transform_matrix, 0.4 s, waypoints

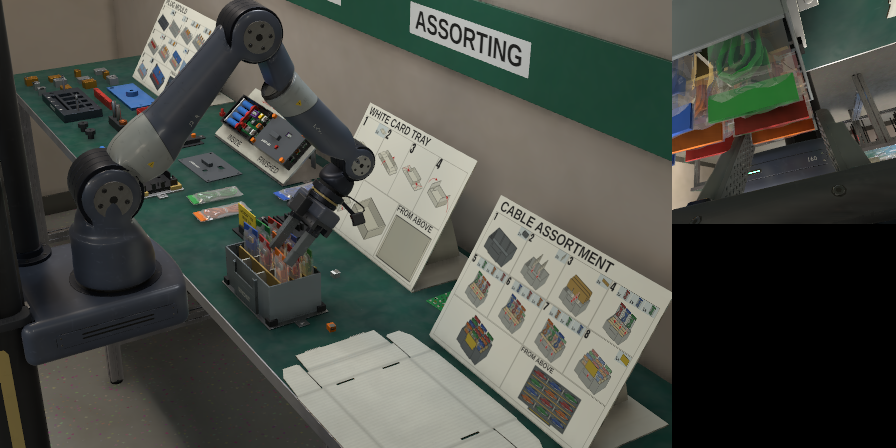R 383 -33 139, -67 5 -74, -6 -100 -2, 58. Base. Camera -359 -1503 1000, 45 78 -44, 86 -51 0
matrix: 0.742 -0.058 -0.668 0.383 -0.029 -0.998 0.054 -0.033 -0.670 -0.020 -0.742 0.139; gripper: 0.058
base: 0.000 0.000 0.000

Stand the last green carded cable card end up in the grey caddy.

matrix: 0.746 -0.058 -0.663 0.383 -0.033 -0.998 0.050 -0.031 -0.665 -0.016 -0.747 0.168
